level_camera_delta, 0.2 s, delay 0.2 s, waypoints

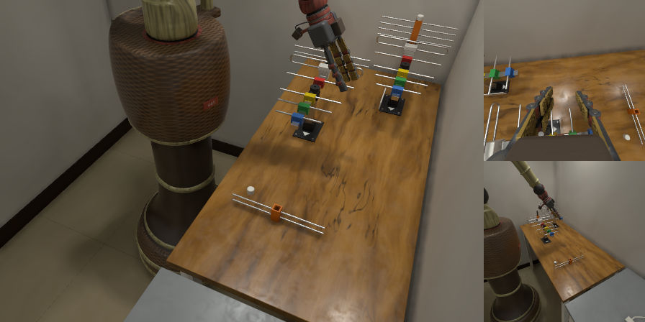R 291 567 946, 47 85 -25, -48 0 -88, 50. Base. Camera 851, 0 68 73, 100 0 0

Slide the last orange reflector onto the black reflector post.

R439559401497502498500 B500501500
